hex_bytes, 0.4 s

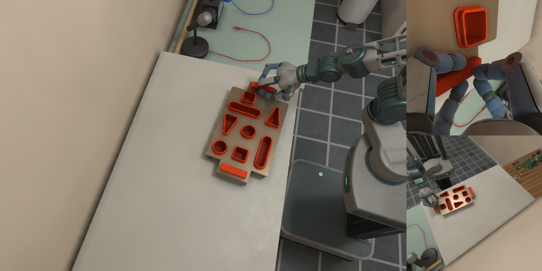R 231 888 635, -66 70 27, -17 -49 86, 21, tips 0 -29 157, 11 0 149, 0 11 149, -26 0 157. Base. Camera 961, 1 91 43, 100 -1 0

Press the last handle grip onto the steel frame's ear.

9149066858007DC80FC0380075981D8E08008438008D6844720800821800800800
